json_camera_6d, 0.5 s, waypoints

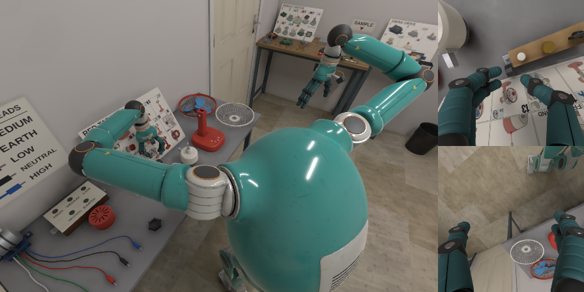R 390 -194 836, -2 70 72, -86 36 -37, 126, tips 0 -75 146, 12 74 147, -12 74 147. L -295 32 941, 12 73 67, -81 46 -35, 29, tips 0 23 145, 12 -22 147, -12 -23 147. Base. Camera 796, 2 -70 -71
{"right": {"position": [0.390, -0.194, 0.836], "rotation": [0.516, 0.621, -0.590, -0.856, 0.356, -0.374], "gripper": 0.126, "thumb": [0.000, -0.075, 0.146], "index": [0.012, 0.074, 0.147], "middle": [-0.012, 0.074, 0.147]}, "left": {"position": [-0.295, 0.032, 0.941], "rotation": [0.567, 0.502, -0.653, -0.815, 0.458, -0.355], "gripper": 0.029, "thumb": [0.000, 0.023, 0.145], "index": [0.012, -0.022, 0.147], "middle": [-0.012, -0.023, 0.147]}, "base": [0.000, 0.000, 0.000]}

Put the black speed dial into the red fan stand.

{"right": {"position": [0.390, -0.194, 0.836], "rotation": [0.516, 0.621, -0.590, -0.856, 0.356, -0.375], "gripper": 0.126, "thumb": [0.000, -0.075, 0.146], "index": [0.012, 0.074, 0.147], "middle": [-0.012, 0.074, 0.147]}, "left": {"position": [-0.302, 0.031, 0.959], "rotation": [0.840, 0.264, -0.473, -0.528, 0.598, -0.603], "gripper": 0.029, "thumb": [0.000, 0.024, 0.145], "index": [0.012, -0.023, 0.147], "middle": [-0.012, -0.022, 0.147]}, "base": [0.000, 0.000, 0.000]}
